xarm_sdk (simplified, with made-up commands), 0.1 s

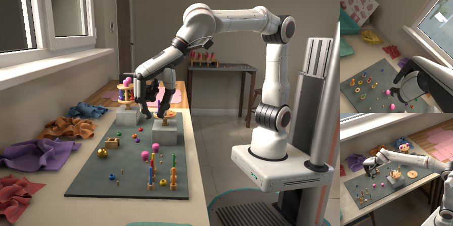R 616 211 180, 1 0 -100, 100 2 1, 4, tips 22 48 177, 22 85 178, 9 62 105, -14 57 93, -30 56 84. Base. Camera 745 937 410, -23 -93 -30, -97 23 1
arm.set_servo_cartesian([615.5, 211.0, 180.2, 179.5, -0.1, 90.9])
arm.set_gripper_position(25)
arm.move_thumb(21.7, 47.9, 176.6)
arm.move_index(22.1, 84.8, 178.4)
arm.move_middle(9.2, 61.7, 105.0)
arm.move_ring(-14.0, 57.2, 93.5)
arm.move_little(-30.3, 55.7, 84.5)
base.move(0.0, 0.0, 0.0)

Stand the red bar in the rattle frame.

arm.set_servo_cartesian([628.2, 256.6, 155.8, 179.6, -0.1, 83.2])
arm.set_gripper_position(27)
arm.move_thumb(21.9, 48.5, 176.7)
arm.move_index(22.6, 84.5, 178.3)
arm.move_middle(9.1, 61.6, 104.9)
arm.move_ring(-14.0, 57.1, 92.9)
arm.move_little(-30.0, 55.8, 84.5)
base.move(0.2, 0.0, 0.0)
